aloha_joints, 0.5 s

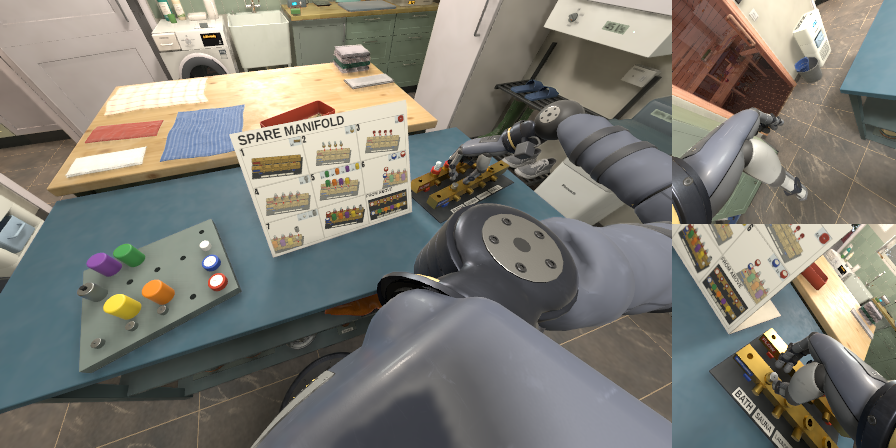R joints 96 134 -95 98 111 -62 -46, 198 -654 101, 0 0 -100, 100 6 0, 18, tips 15 30 124, 24 63 126, 6 64 125, -10 40 65, -22 40 58. L joints 58 134 -56 123 96 -53 30, 297 558 239, 0 0 -100, -88 -48 0, 96, tips 15 12 123, 21 -106 124, 4 -106 125, -13 -107 122, -28 -104 102. Torso joints 681. Base. Head -45 52. Camera 103 -53 525, 43 -43 -79, -71 -70 0
[1.012, 2.341, -0.973, 2.148, 1.670, -0.924, 0.528, 1.00, 0.015, 0.012, 0.123, 0.021, -0.106, 0.124, 0.004, -0.106, 0.125, -0.013, -0.107, 0.122, -0.028, -0.104, 0.102, 1.675, 2.341, -1.656, 1.707, 1.945, -1.088, -0.799, 0.19, 0.015, 0.030, 0.124, 0.024, 0.063, 0.126, 0.006, 0.064, 0.125, -0.010, 0.040, 0.065, -0.022, 0.040, 0.058, 0.681, 0.000, 0.000, 0.000, -0.791, 0.916]

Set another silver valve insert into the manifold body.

[1.012, 2.341, -0.975, 2.150, 1.668, -0.922, 0.529, 1.00, 0.015, 0.012, 0.123, 0.021, -0.106, 0.124, 0.004, -0.106, 0.125, -0.012, -0.107, 0.122, -0.028, -0.104, 0.102, 1.637, 2.344, -1.564, 1.983, 1.941, -1.117, -0.686, 0.27, 0.015, 0.026, 0.125, 0.024, 0.067, 0.126, 0.006, 0.067, 0.125, -0.010, 0.040, 0.065, -0.021, 0.039, 0.060, 0.681, 0.000, 0.000, -0.001, -0.791, 0.916]
